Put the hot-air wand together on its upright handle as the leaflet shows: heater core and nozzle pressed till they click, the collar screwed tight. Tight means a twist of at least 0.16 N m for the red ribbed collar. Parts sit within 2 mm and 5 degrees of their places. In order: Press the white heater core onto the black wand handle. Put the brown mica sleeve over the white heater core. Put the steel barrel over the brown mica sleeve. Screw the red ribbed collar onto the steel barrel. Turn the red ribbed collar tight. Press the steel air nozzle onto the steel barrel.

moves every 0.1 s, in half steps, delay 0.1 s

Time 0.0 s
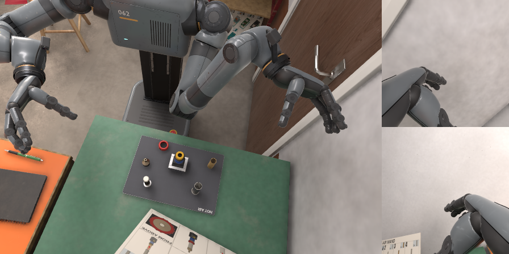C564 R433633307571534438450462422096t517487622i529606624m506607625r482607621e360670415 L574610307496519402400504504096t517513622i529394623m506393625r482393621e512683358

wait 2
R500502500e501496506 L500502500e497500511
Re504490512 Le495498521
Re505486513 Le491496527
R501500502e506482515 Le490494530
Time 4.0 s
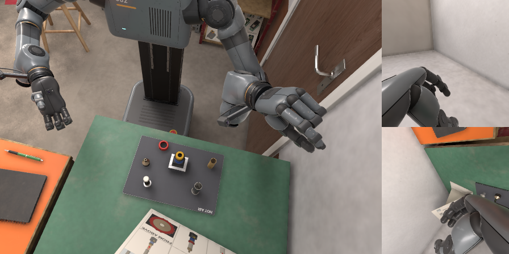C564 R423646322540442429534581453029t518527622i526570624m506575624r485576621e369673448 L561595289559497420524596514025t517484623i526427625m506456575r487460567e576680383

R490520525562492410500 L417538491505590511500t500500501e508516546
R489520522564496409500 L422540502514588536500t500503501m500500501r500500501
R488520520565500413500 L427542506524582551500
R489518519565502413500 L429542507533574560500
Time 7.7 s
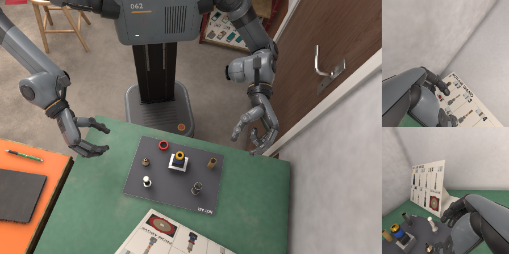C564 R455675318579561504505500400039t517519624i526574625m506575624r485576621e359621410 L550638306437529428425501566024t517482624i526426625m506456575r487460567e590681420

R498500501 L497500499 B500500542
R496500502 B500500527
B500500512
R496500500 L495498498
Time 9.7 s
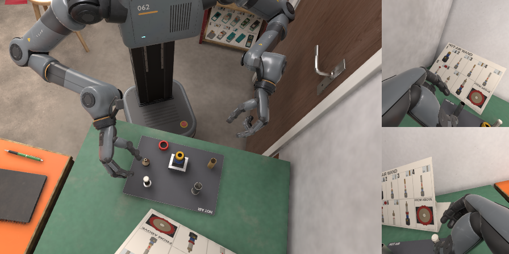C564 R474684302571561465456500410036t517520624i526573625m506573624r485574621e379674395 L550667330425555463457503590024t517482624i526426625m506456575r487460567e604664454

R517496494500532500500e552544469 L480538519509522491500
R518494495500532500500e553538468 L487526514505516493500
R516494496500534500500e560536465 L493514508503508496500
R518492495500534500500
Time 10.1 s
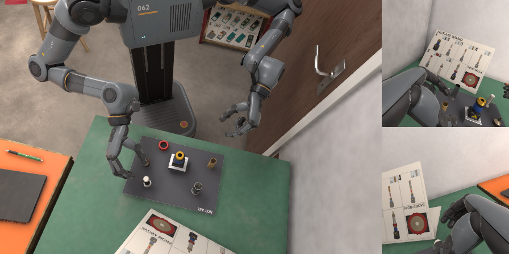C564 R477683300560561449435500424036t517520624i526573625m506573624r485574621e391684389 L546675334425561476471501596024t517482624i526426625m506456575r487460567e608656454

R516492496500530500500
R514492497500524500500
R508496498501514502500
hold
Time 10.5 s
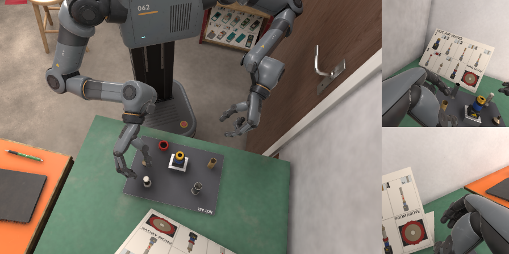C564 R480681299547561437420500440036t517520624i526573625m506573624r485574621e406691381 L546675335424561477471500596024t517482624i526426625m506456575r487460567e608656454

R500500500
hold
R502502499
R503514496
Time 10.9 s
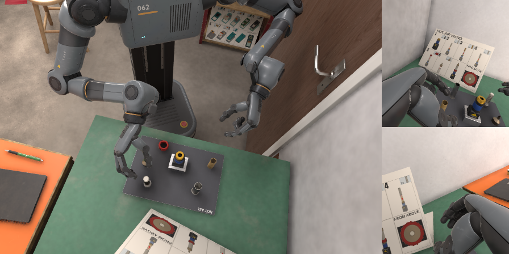C564 R480681299547562437420499440036t517520624i526573625m506573624r485574621e406691381 L546675335424561477471500596024t517482624i526426625m506456575r487460567e608656454

R505528493501500497500
R506540490e496500506
R508548489e496500505
R506548490e497502508
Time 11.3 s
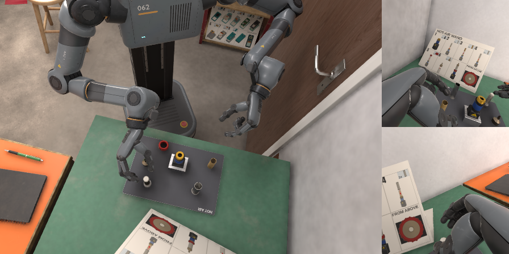C564 R481688297548561437420501440036t517520624i526573625m506573624r485574621e406691382 L546675335424561477471500596024t517482624i526426625m506456575r487460567e608656454

R505542493e500502509
R503534496e499500507 L500500500
R502528499e498500505
hold
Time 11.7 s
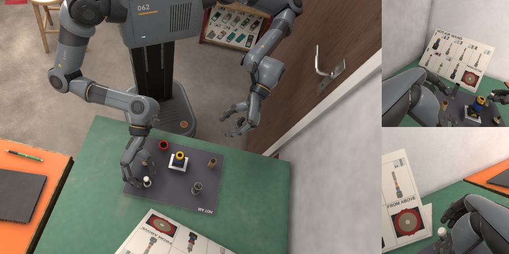C564 R482697296548561437420501440036t517520624i526573625m506573624r485574621e405691384 L546675335424561477471500596024t517482624i526426625m506456575r487460567e608656454

R500504500
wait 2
Rt500503500i500496500m500498500r500497500
Rt500505500i499494500m500495500r500495500
Rt500505500i499494500r500495500
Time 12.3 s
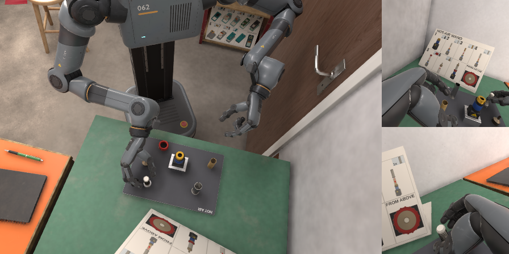C564 R482698296548561437420501440033t517522624i526571625m506572624r485572621e405691384 L546675335424561477471500596024t517482624i526426625m506456575r487460567e608656454

Rt500505500i499494500m500495500r500494500
Rt500504500i499494500m500495500r500494500
Rt500504500i499494500m500495500r501494500
Rt500504500i499493500m500495500r501494500
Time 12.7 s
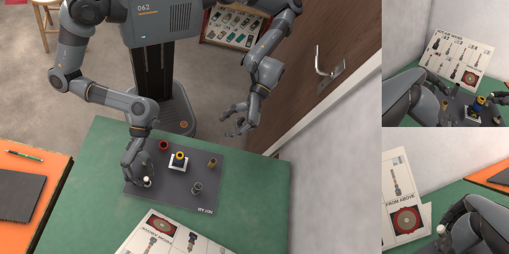C564 R482698296548561437420501440020t517527624i525563625m506566624r486565621e405691384 L546675335424561477471500596024t517482624i526426625m506456575r487460567e608656454

Rt500505500i499493500m500495500r501494500
Rt500501500i500498499m500495500r501494500
Rm500495500r501494500
Rt500500499m500495500r501494500
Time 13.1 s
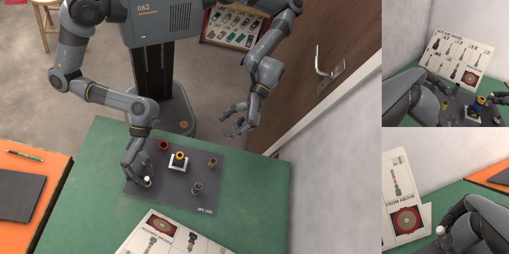C564 R482698296548561437420501440014t517529624i525559625m506560625r487557621e405691384 L546675335424561477471500596024t517482624i526426625m506456575r487460567e608656454

Rt501507499i500496499m500500499r500496500
Rt501515496i499492498m500499498
Rt502519495i499490497m500498498
R500498500t502516495
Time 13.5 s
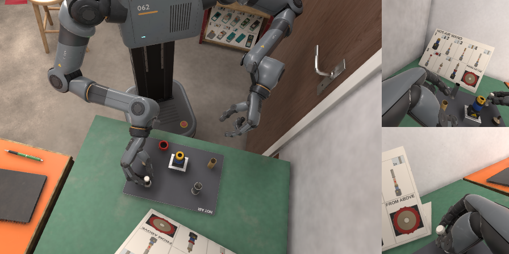C564 R482698296548561437420501440012t516531624i525559625m506559624r487552621e405691384 L546675335424561477471500596024t517482624i526426625m506456575r487460567e608656454

R500488500i499488496m500496499
R500474500
R506462504500498500500
R514454511500496500500t502515495i499487495
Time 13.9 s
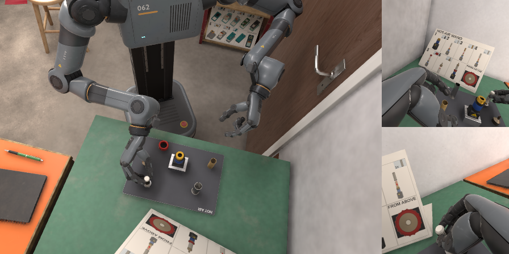C564 R482694296548561437420501440011t516532623i525560625m506558624r487552621e405692383 L546675335424561477471500596024t517482624i526426625m506456575r487460567e608656454

R530448519500492500500t503515495m500496498e514500479
R541440528498488501500t503515495e519500472
R549434534498484501500t504513497i499488496m500498499e529500469
R552432536500484500500e537500467
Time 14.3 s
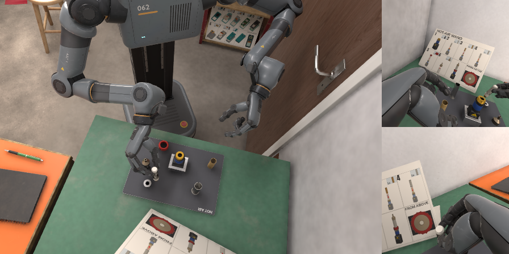C564 R490682301552561441425500434009t515533623i525559625m506557623r487552621e409692379 L546675335424561477471500596024t517482624i526426625m506456575r487460567e608656454

R550436533500482500500e536498466
R547444530500480500500e533496467
R540456525500478500500e521496476
R533468521500476500500e507494487
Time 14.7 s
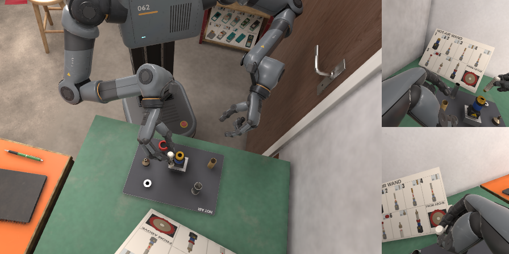C564 R501669308560561448435500424009t515533623i525560625m506557623r487552621e417691372 L546675335424561477471500596024t517482624i526426625m506456575r487460567e608656454

R527488518500474500500e490494498
R522502516500474500500
R517514511500482500500t505514495i499487495
R513516507t505513496
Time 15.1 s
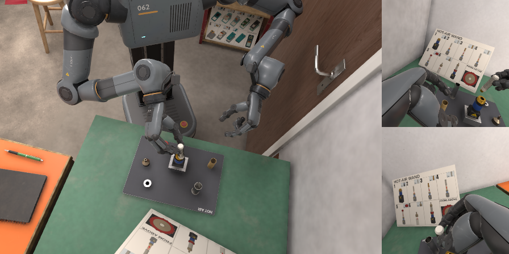C564 R507667313568562460449500414009t515533623i525560625m506557623r487552621e416690371 L546675335424561477471500596024t517482624i526426625m506456575r487460567e608656454

R507510505
hold
hold
hold
R497500499507500505500
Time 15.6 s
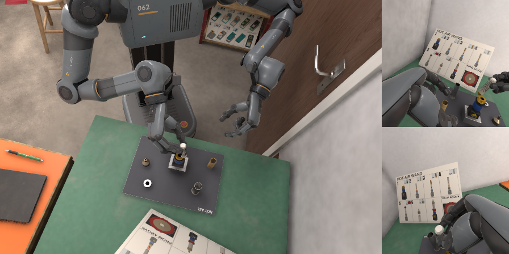C564 R508669314568562461451500413009t517533623i525560625m506556623r487552621e415691372 L546675335424561477471500596024t517482624i526426625m506456575r487460567e608656454

R495498498515500512500
R496494500517500516500t503514496i499486495
R496496500516500514500
Rt504516495i499485495
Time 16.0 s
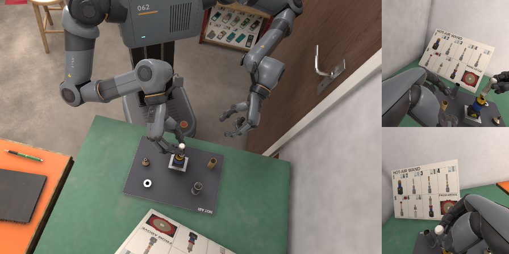C564 R507669314564570467451504413009t517533623i525560625m506556623r487552621e420690369 L546675335424561477471500596024t517482624i526426625m506456575r487460567e608656454

R498498501504500503500t504513496i499487495m500500501
hold
hold
R500502500m500500499
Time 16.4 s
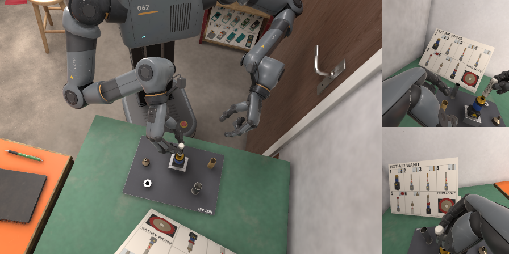C564 R506669314561573470450506413009t516533623i525559625m506557624r487552621e422690367 L546675335424561477471500596024t517482624i526426625m506456575r487460567e608656454

R499504498
R499506498
R500508500t503507498i499490497
R500512500
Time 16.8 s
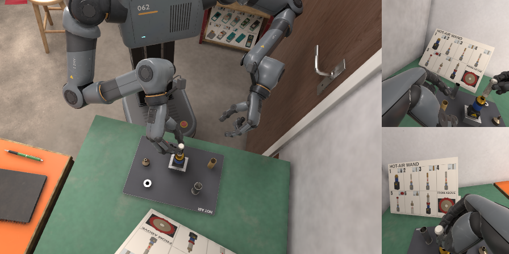C564 R506669314561573470450506413009t516533623i525559625m506557623r487552621e422690368 L546675335424561477471500596024t517482624i526426625m506456575r487460567e608656454

R500512500t503508498
R500510500i499491497e491498500
R500508500
R500506500
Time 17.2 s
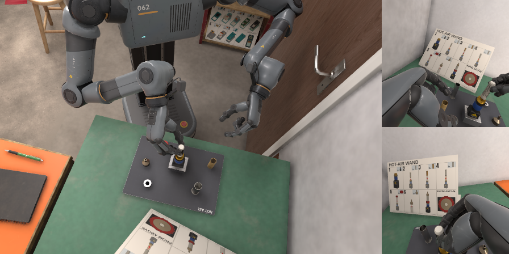C564 R506672314561573470450506413010t517531624i525559625m506556623r487552621e420690368 L546675335424561477471500596024t517482624i526426625m506456575r487460567e608656454

hold
hold
hold
R498504501t503513496i499489496
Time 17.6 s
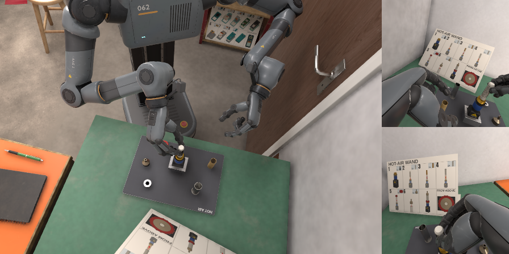C564 R506673314561573470450506413010t517531624i525559625m506556623r487552621e419690369 L546675335424561477471500596024t517482624i526426625m506456575r487460567e608656454

R498510501t503514496m500499500
R500514500i499488496m500498500
R500520500t503517495i499486495
R502524499t502520494i499484494m500497499
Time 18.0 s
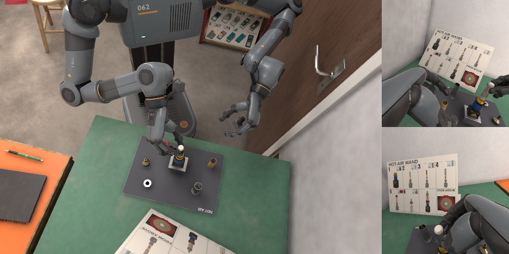C564 R506674314561573469450505413008t518533623i525559625m506555623r487552621e418690370 L546675335424561477471500596024t517482624i526426625m506456575r487460567e608656454

R502522499t502522493i499482493
R502510499t500508497i500495498m500499500r500499500
R502504499t500502499i500498499m500502501
R502492499t499497502i500504501m500499502
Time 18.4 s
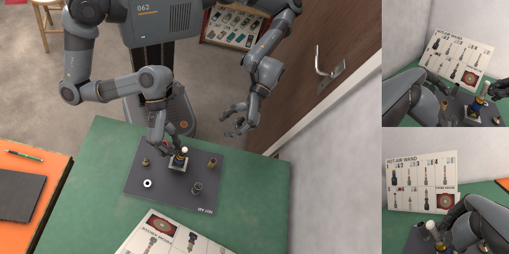C564 R506677314561573470450505413000t518542621i524552623m506553623r487552621e417691371 L546675335424561477471500596024t517482624i526426625m506456575r487460567e608656454

R502480499
R502476499t500499502m500497501
R501476502t500502501
R501484502t500501500
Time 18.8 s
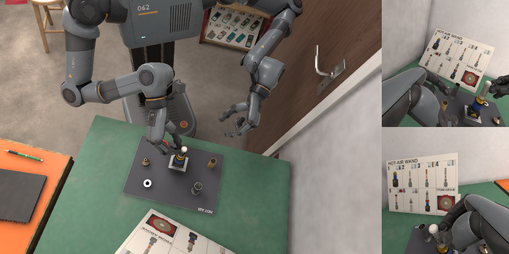C564 R506673314561573470450506413000t516539623i524556624m506552625r487551621e419691370 L546675335424561477471500596024t517482624i526426625m506456575r487460567e608656454

R500494500t501509497i500494499m500497499
Rt502513495i499491498m500495498
Rt502511496i499493498m500496498r500496500
Rt501504499i500497499m500501499r500499500
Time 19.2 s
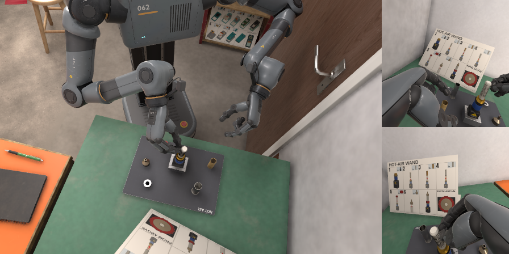C564 R506672314561573470450506413000t517543622i524553624m506550624r487551621e420690369 L546675335424561477471500596024t517482624i526426625m506456575r487460567e608656454

R500502500498498496500t500499500i500501500m500503500r500503500
R500502500494498492500t500494501i500504500m500506500r499508500
R498502501489496488500t500489501i501509500m500509500r499512500e468500521
R498502501487494484500t500484501i501513500m500513500r499516500
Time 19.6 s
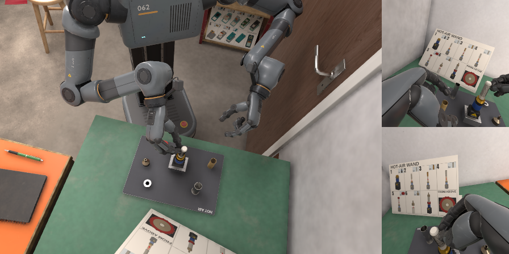C564 R506672314564570468452505413000t516540623i524556624m506555624r487555621e419691370 L546675335424561477471500596024t517482624i526426625m506456575r487460567e608656454

R500504500486494480500t501480500i501514500m500514500r499510499
R499506498486494480500t500488500r499509500
R502510499486494482500t500496500
R504510498487494484500
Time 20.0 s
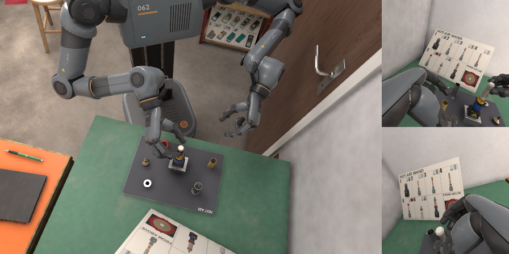C564 R507672313574557465456502410032t517521624i526571624m506570624r485569621e410691377 L546675335424561477471500596024t517482624i526426625m506456575r487460567e608656454

R505510497488496486500
R505508497492496488500
R504506498
R502504499
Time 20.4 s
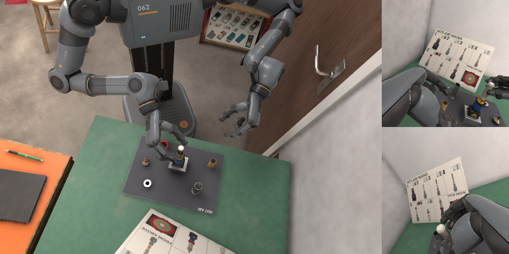C564 R508674313581547465460500408032t517522624i526571624m506571624r485571621e405692384 L546675335424561477471500596024t517482624i526426625m506456575r487460567e608656454

R502502499
hold
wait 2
Rt500507500i500496501m500496501r501494500
hold
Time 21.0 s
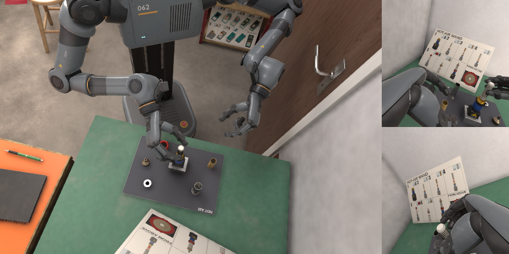C564 R508675313581547464460500408032t517522624i526571624m506571624r485571621e406692384 L546675335424561477471500596024t517482624i526426625m506456575r487460567e608656454

Rt500507500i500495500m500495500r501494500
Rt500505500i499493500m500494500r501494500
Rt500504500i499493500m500494500r501494500
Rt500505500i499494500m500495500r501494500
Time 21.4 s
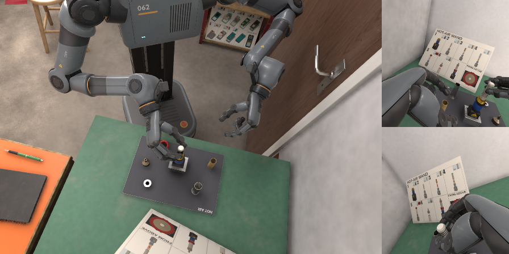C564 R508674313581547464460500408018t517530624i525566625m506565625r486564621e406692384 L546675335424561477471500596024t517482624i526426625m506456575r487460567e608656454

Rt500500499i499493499m500499499r501494499
Rt500502499i500497499m500498499r500495499
Rt501513496i499493497m500495498
Rt503524492i499489496m500493498r500498500
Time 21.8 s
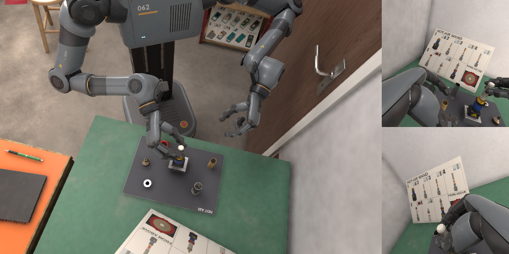C564 R508674313581547464460500408014t517530624i525559625m506562625r487556621e406692384 L546675335424561477471500596024t517482624i526426625m506456575r487460567e608656454

Rt504531488i499485494m500491497r500497499
Rt504529488r500496498
Rm500490496r500495498
Rt503527489
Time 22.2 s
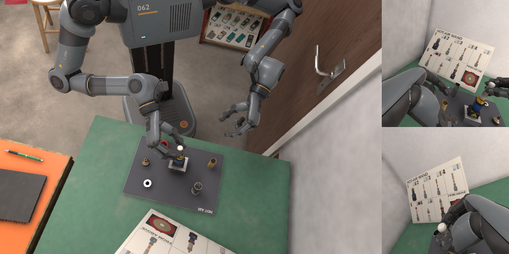C564 R508674313581547464460500408010t517534623i525559625m506562625r487556621e405692384 L546675335424561477471500596024t517482624i526426625m506456575r487460567e608656454

hold
hold
R503500501497500504500t504529488i499484494e498496492
R503500501496500506500
R503502501497500508500
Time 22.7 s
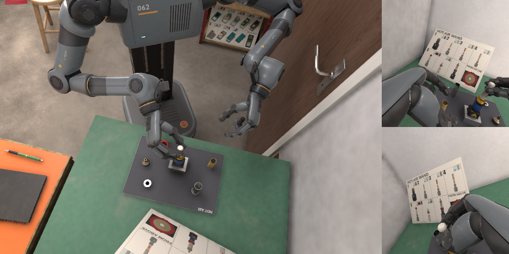C564 R508674313580549464460498408010t517534623i525559625m506562625r487556621e405691383 L546675335424561477471500596024t517482624i526426625m506456575r487460567e608656454

R503504501t502523491i499487495m500492496
R503508501499500503500t502520493i499488496m500492497
R500512500t502523491i499487495
R500518500t503526489i499485494m500491496
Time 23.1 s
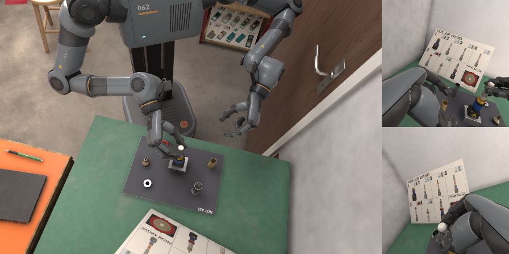C564 R509675313578550463460495409010t517534623i525559625m506562625r487555621e406691382 L546675335424561477471500596024t517482624i526426625m506456575r487460567e608656454

R502522499t503529487i499483493m500490496r500495498
R502526499
R502528499t502528488
R501528497t502529487r500496499
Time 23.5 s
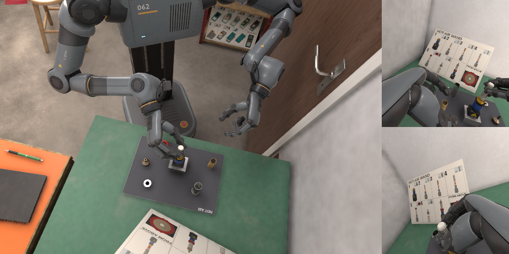C564 R509675313578550462460494409009t518534623i525559625m506562625r487555621e405691383 L546675335424561477471500596024t517482624i526426625m506456575r487460567e608656454

R501526497
R501516497
R501506497
R501496497e503498489
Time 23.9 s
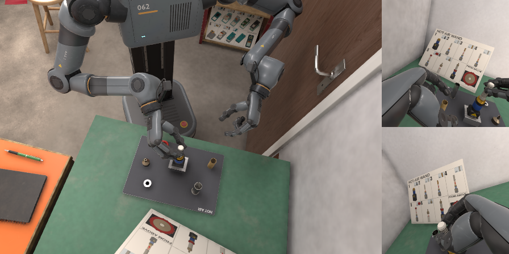C564 R509675313578550463460494409009t519535623i525559625m506562625r487556621e405691383 L546675335424561477471500596024t517482624i526426625m506456575r487460567e608656454

R502488499
R500488500
Rt503526489i499484494m500490496
Rt503525490i499485494m500491496
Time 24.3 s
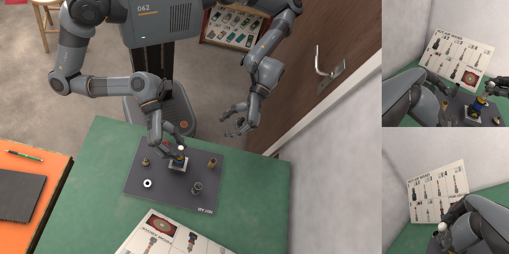C564 R509674313578551463460495409009t518535623i525559625m506562625r487556621e406691381 L546675335424561477471500596024t517482624i526426625m506456575r487460567e608656454

Rt503520492i499488495m500492497
Rt502516495i499491497m500494498r500497499
R500504500t500506498i500497499m500498499r500499500 L500500500
R500508500t499500500i500501500m500501500r500501500
Rt500499500i500501500m500501500r500502500
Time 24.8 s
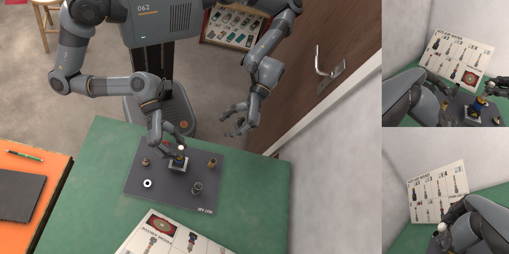C564 R509674313578551463460495409012t518533623i525560625m506562625r487556622e406691381 L546675335424561477471500596024t517482624i526426625m506456575r487460567e608656454

Rt500499500i500502500m500502500r500503500
Rt500499500i500502500m500502500r500503500
Rt500495500i501506500m500506500r499507500
Rt500489500i501510500m500510500r499511499
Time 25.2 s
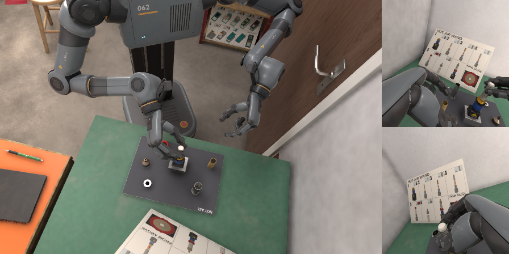C564 R509675313578551463460495409016t517531624i525563625m506565625r486559621e406691382 L546675335424561477471500596024t517482624i526426625m506456575r487460567e608656454

Rt500486500i501514500m500513500r499514500
Rt500489500m500508500
Rr499509500
hold
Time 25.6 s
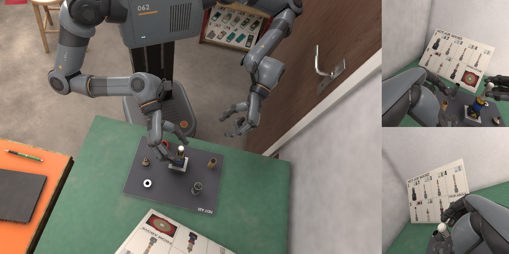C564 R509675313578551463460495409043t517517624i526577625m506577625r485573621e406691382 L546675335424561477471500596024t517482624i526426625m506456575r487460567e608656454

hold
R500502500
Re496490502 L500502500e498496501
Re496484506 Le496492502
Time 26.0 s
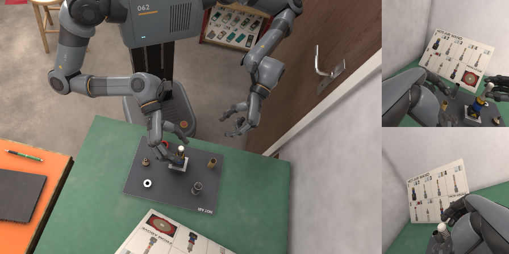C564 R509675313578551463460495409045t517516624i526578625m506577625r485578621e406691382 L546675335424561477471500596024t517482624i526426625m506456575r487460567e608656454

Re497478511 Le495490503
Re495476512 Le495488503
Re493470513 Le492484502
Re495466516 Le490484503
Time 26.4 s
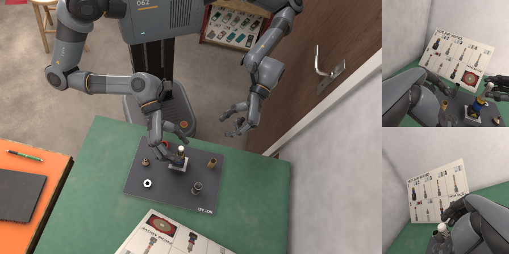C564 R509675313578551463460495409045t517516624i526578625m506577625r485578621e405687384 L546675335424561477471500596024t517482624i526426625m506456575r487460567e607653454

R500502500e495462516 Le490480503
Re495462516 Le490478503
Re495462516 L500502500e490480503
Re497462515 Le490480503
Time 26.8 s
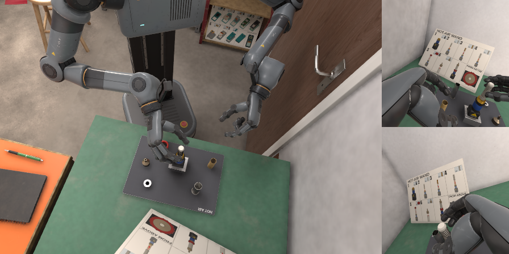C564 R509675313578551463460495409045t517516624i526578625m506577625r485578621e403679387 L546675335424561477471500596024t517482624i526426625m506456575r487460567e605649455

Re498462514 Le490478503
Re498462514 Le489476501
Re500462513 L500500500e489476501
R500498500e502462513 Le489476501
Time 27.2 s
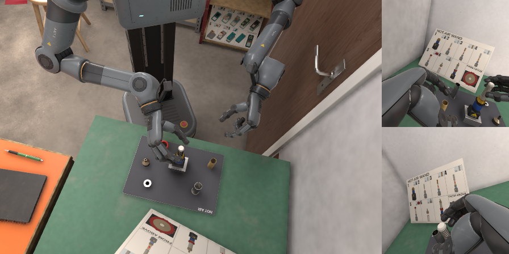C564 R509675313578551463460495408045t517516624i526578625m506577625r485578621e402671390 L546675335424561477471500596024t517482624i526426625m506456575r487460567e603644455

Re501464511 Le489478501
Re502470508 Le491480500
Re503478505 L500500500e496484500
R500498500e502484504 Le496488500
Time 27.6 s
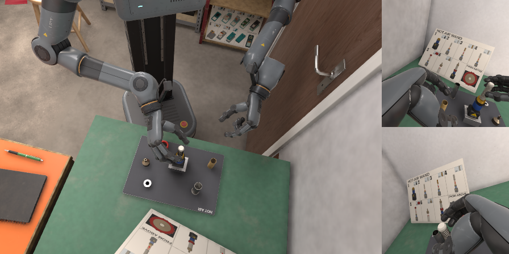C564 R509675313578551463460495408045t517516624i526578625m506577625r485578621e403663393 L546676335424561477471500596024t517482624i526426625m506456575r487460567e601639455

Re502488504 L500498500
L500498500
hold
hold
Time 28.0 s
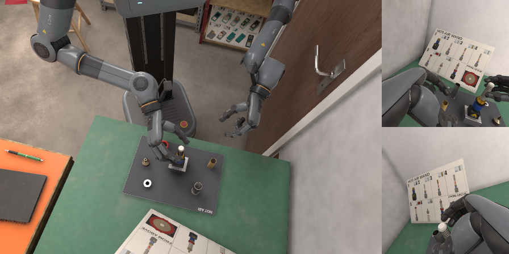C564 R509675313578551463460495408045t517516624i526578625m506577625r485578621e403661393 L546675335424561477471500596024t517482624i526426625m506456575r487460567e600637455

R487492505 L498508492503492501500t500499499i500502500
R474484511 L496518484505482504500
R456480520501498502500 L495524478507474505500t500499500
R442480527502496504500e439462525 L494528476507470505500
